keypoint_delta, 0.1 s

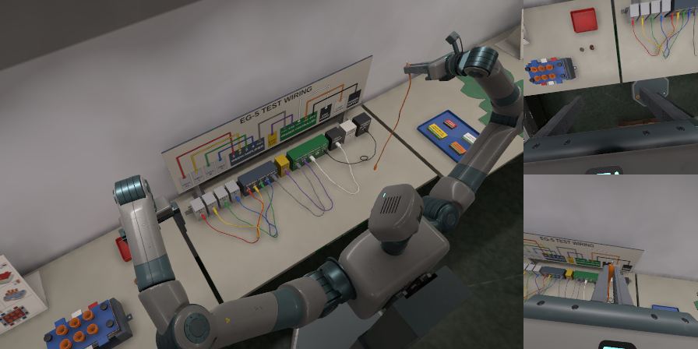R 479 831 1014, -42 61 67, 85 1 53, 10. L -332 970 455, 0 100 0, 85 0 53, 128. Base. Camera 1513, -3 82 57, 100 4 0

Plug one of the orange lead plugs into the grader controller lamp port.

R558535538517514498500514487 L500500500 B500500500
